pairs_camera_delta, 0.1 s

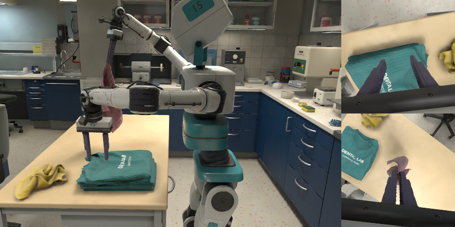R -333 -286 1524, -23 96 15, -45 -24 86, 8. L -295 172 1140, -1 92 40, -100 -3 3, 60. Base. Camera 1442, 2 -96 -26

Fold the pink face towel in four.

R: position x=+0 y=+0 z=+0 grip=-1 | L: position x=+0 y=+0 z=+0
